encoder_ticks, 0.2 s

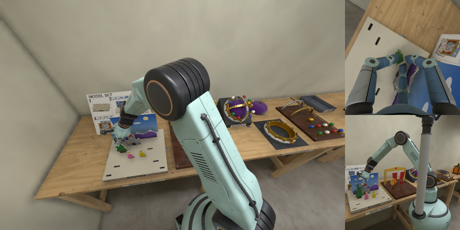R joints -23 32 100 43 32 4, 502 323 135, 13 48 -87, 97 -26 0, 13, tips 0 -18 146, 11 7 145, -10 7 145. Torso joints 319. Base. Camera 44 178 700, 65 -28 -70, -39 -92 0
1783,2412,3185,2533,2418,2088,13,0,-18,146,11,7,145,-10,7,145,319,0,0,2048

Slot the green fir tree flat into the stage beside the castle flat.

1784,2378,3177,2493,2449,2136,30,0,-23,147,19,11,146,-18,11,146,319,0,0,2048
